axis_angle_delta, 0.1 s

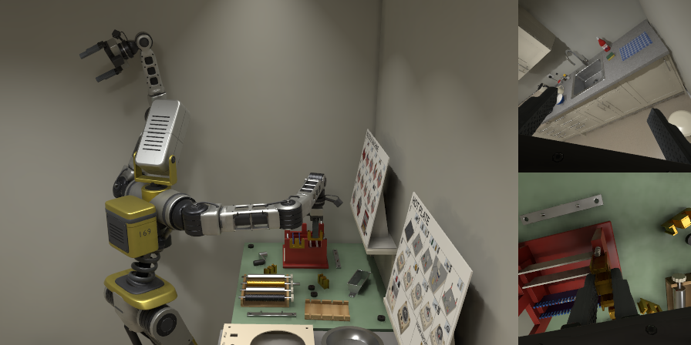R 519 -324 1000, 0 1 -100, -72 -70 0, 17. L -21 277 1624, -78 47 -42, 59 31 -75, 110. Base. Camera -906 -1544 1806, 65 70 -29, 73 -68 -1

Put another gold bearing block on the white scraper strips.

right position: 0.0 0.0 -0.6; gripper: 0.0
base: 0.0 0.0 0.0
